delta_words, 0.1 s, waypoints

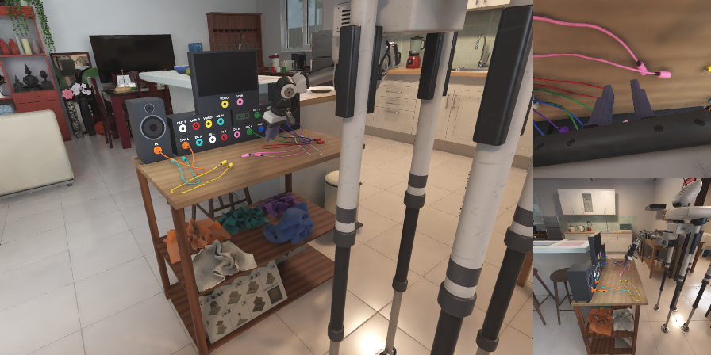R 1 328 1198, -29 90 31, -71 1 -71, 26. Base. Camera 1209, -2 39 92, 100 5 0

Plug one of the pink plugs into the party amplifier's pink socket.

R left 51 near 8 tipaway 1 ccw 23 tipleft 3 open 1 B500500500
